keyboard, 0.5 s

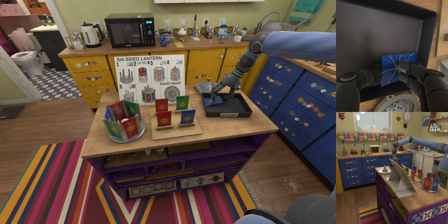R 319 516 673, -34 94 1, -94 -34 1, 32, tips 0 -29 177, 15 25 178, -15 25 178. Camera 554, 0 68 73, 100 0 0

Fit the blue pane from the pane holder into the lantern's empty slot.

> d17 r24 x2 thumb 0 2 0
